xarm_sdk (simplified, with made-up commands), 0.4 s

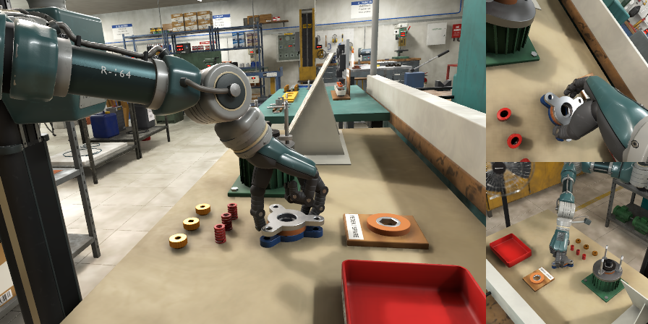R 511 -269 27, -2 0 -100, 91 42 -1, 69, tips 15 5 124, 24 87 125, 6 90 125, -10 41 60, -22 40 54. Base. Camera 484 -772 264, -6 96 -28, 100 5 -7
arm.set_servo_cartesian([511.0, -269.4, 27.2, -179.2, -0.2, 114.8])
arm.set_gripper_position(608)
arm.move_thumb(15.3, 5.0, 124.5)
arm.move_index(23.8, 87.1, 125.1)
arm.move_middle(6.2, 90.3, 125.2)
arm.move_ring(-9.7, 41.2, 60.4)
arm.move_little(-22.2, 40.1, 54.0)
base.move(0.0, 0.0, 0.0)

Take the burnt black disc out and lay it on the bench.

arm.set_servo_cartesian([512.0, -269.0, 110.8, -179.2, -0.2, 114.8])
arm.set_gripper_position(592)
arm.move_thumb(15.7, 6.0, 124.5)
arm.move_index(23.7, 87.8, 125.1)
arm.move_middle(6.2, 87.7, 125.2)
arm.move_ring(-9.7, 40.2, 65.4)
arm.move_little(-20.7, 39.6, 59.3)
